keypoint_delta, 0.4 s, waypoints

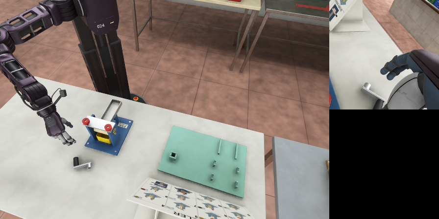R -359 689 388, 25 96 10, 34 1 -94, 64, tips 13 1 105, 20 78 105, 5 78 106, -9 34 55, -18 33 50. Base. Camera 860, 2 80 60, 100 -3 0

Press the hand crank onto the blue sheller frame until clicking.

R480629439503500503503499493t500500500m500500500r500500500l500500500
